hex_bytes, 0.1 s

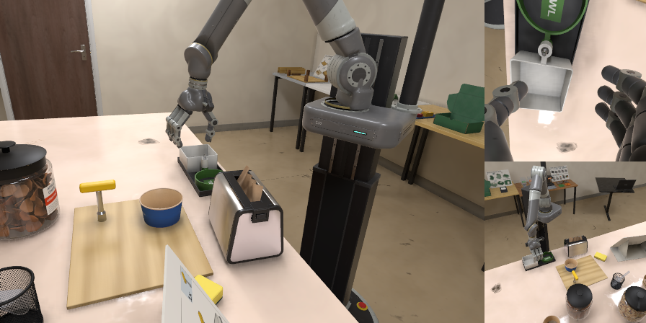R -151 390 1091, -11 99 2, -84 -8 -54, 99, tips 0 -65 176, 30 57 178, 0 57 178, -30 59 178. Base. Camera 527, 2 40 92, 100 -6 0

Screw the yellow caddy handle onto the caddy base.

88293D7CF7917B56BC7568008388018007CC8008007D98008007D1800800800800
